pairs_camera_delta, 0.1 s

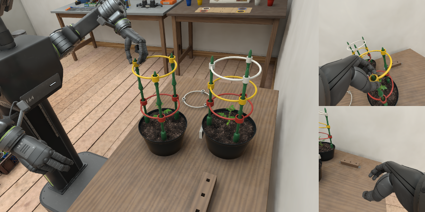R -259 145 567, 37 50 78, 77 31 -56, 39, tips 12 13 105, 20 65 106, 5 65 105, -8 34 55, -18 32 50. L -85 -162 758, 0 97 25, -95 -8 31, 18, tips 13 -22 105, 20 -52 105, 6 -54 105, -8 -34 51, -18 -34 46. Base. Camera 737, -11 -78 -62

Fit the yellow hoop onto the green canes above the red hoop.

R: position x=+0 y=+0 z=+0 grip=+1 thumb thumb_x=+0 thumb_y=+0 thumb_z=+0 index index_x=+0 index_y=+0 index_z=+0 middle middle_x=+0 middle_y=+0 middle_z=+0 ring ring_x=+0 ring_y=+0 ring_z=-1 little little_x=+0 little_y=+0 little_z=+0 | L: position x=+2 y=+7 z=+6 rotation rx=-1.1 ry=-0.5 rz=-0.1 grip=-15 thumb thumb_x=+0 thumb_y=-5 thumb_z=-1 index index_x=+0 index_y=+2 index_z=+0 middle middle_x=+0 middle_y=+3 middle_z=-1 ring ring_x=+0 ring_y=+0 ring_z=+1 little little_x=+0 little_y=+0 little_z=+0 | base forward=+0 left=+0 turn_left=+0.0
